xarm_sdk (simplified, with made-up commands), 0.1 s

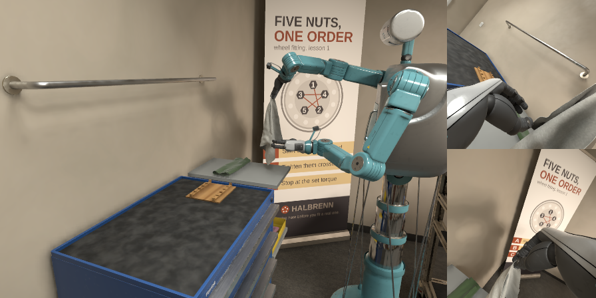R 565 -6 1338, 44 -12 -89, 9 -98 18, 0, tips 14 44 125, 22 50 126, 7 52 127. L 522 65 1123, 89 -45 -3, -45 -89 0, 18, tips 15 -30 124, 21 -62 125, 4 -64 125. Base. Camera 181 1424 1439, 40 -88 -24, -91 -42 -1
right.set_servo_cartesian([565.1, -6.3, 1337.9, 168.6, -24.8, 10.2])
right.set_gripper_position(0)
right.move_thumb(13.8, 44.4, 124.9)
right.move_index(22.3, 50.0, 125.6)
right.move_middle(7.1, 52.4, 127.3)
left.set_servo_cartesian([522.3, 64.9, 1123.1, 174.5, -88.3, -21.3])
left.set_gripper_position(162)
left.move_thumb(15.3, -29.6, 124.0)
left.move_index(20.7, -62.2, 125.3)
left.move_middle(4.0, -63.6, 125.1)
base.move(0.0, 0.0, 0.0)

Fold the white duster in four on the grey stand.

right.set_servo_cartesian([564.9, -6.6, 1337.8, 168.7, -24.8, 10.1])
right.move_thumb(18.4, 73.4, 111.5)
right.move_index(18.4, 29.9, 115.5)
right.move_middle(4.8, 40.7, 120.6)
left.set_servo_cartesian([530.3, 61.9, 1122.0, 174.6, -88.2, -21.4])
left.set_gripper_position(175)
left.move_thumb(15.3, -29.5, 124.1)
left.move_index(20.7, -64.3, 125.5)
left.move_middle(4.0, -65.0, 125.1)
